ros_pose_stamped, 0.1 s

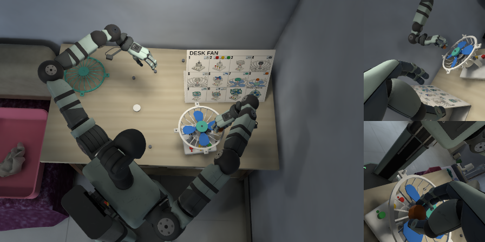R 520 -70 207, -5 1 -100, -90 43 5, 22, tips 13 20 105, 20 55 106, 5 55 105, -9 37 47. L 462 335 313, 15 -36 -92, -33 86 -39, 53, tips 12 -6 104, 20 -72 105, 5 -72 105, -8 -34 55. Base. Camera -7 -260 1580, 29 23 -93, 71 -70 5
right_pose: {position: {x: 0.5205, y: -0.0696, z: 0.2069}, orientation: {x: 0.532, y: -0.847, z: -0.017, w: 0.020}}
right_gripper: {position: 0.0223}
right_thumb: {thumb_x: 0.0127, thumb_y: 0.0202, thumb_z: 0.1045}
right_index: {index_x: 0.0196, index_y: 0.0549, index_z: 0.1056}
right_middle: {middle_x: 0.0050, middle_y: 0.0552, middle_z: 0.1054}
right_ring: {ring_x: -0.0086, ring_y: 0.0365, ring_z: 0.0466}
left_pose: {position: {x: 0.4619, y: 0.3352, z: 0.3125}, orientation: {x: -0.181, y: 0.963, z: -0.194, w: 0.044}}
left_gripper: {position: 0.0532}
left_thumb: {thumb_x: 0.0124, thumb_y: -0.0064, thumb_z: 0.1042}
left_index: {index_x: 0.0200, index_y: -0.0722, index_z: 0.1052}
left_middle: {middle_x: 0.0048, middle_y: -0.0722, middle_z: 0.1053}
left_ring: {ring_x: -0.0082, ring_y: -0.0335, ring_z: 0.0554}
base: {forward: 0.0000, left: 0.0000, turn_left: 0.000}

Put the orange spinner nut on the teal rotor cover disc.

right_pose: {position: {x: 0.5000, y: -0.0348, z: 0.2126}, orientation: {x: 0.642, y: -0.766, z: -0.016, w: 0.026}}
right_gripper: {position: 0.0070}
right_thumb: {thumb_x: 0.0132, thumb_y: 0.0328, thumb_z: 0.1014}
right_index: {index_x: 0.0186, index_y: 0.0476, index_z: 0.1037}
right_middle: {middle_x: 0.0049, middle_y: 0.0488, middle_z: 0.1031}
right_ring: {ring_x: -0.0085, ring_y: 0.0359, ring_z: 0.0470}
left_pose: {position: {x: 0.4620, y: 0.3349, z: 0.3126}, orientation: {x: -0.181, y: 0.963, z: -0.194, w: 0.044}}
left_gripper: {position: 0.0529}
left_thumb: {thumb_x: 0.0123, thumb_y: -0.0066, thumb_z: 0.1043}
left_index: {index_x: 0.0201, index_y: -0.0726, index_z: 0.1052}
left_middle: {middle_x: 0.0049, middle_y: -0.0720, middle_z: 0.1053}
left_ring: {ring_x: -0.0082, ring_y: -0.0338, ring_z: 0.0559}
